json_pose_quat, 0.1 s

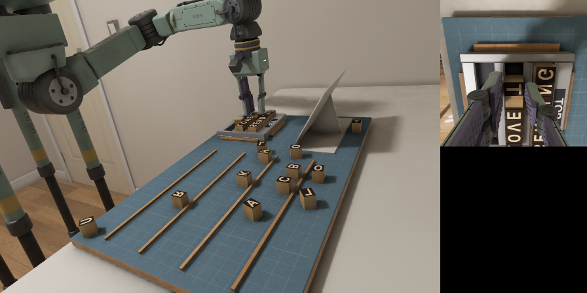R 665 231 67, 0 1 -100, 98 -19 0, 25. Base. Camera 893 -506 295, -40 83 -39, 92 36 -16
{"arm": {"position": [0.665, 0.231, 0.067], "rotation": [0.004, -0.770, -0.638, -0.005], "gripper": 0.025}, "base": [0.000, 0.000, 0.000]}

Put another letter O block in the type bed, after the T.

{"arm": {"position": [0.667, 0.228, 0.092], "rotation": [0.004, -0.769, -0.640, -0.005], "gripper": 0.030}}
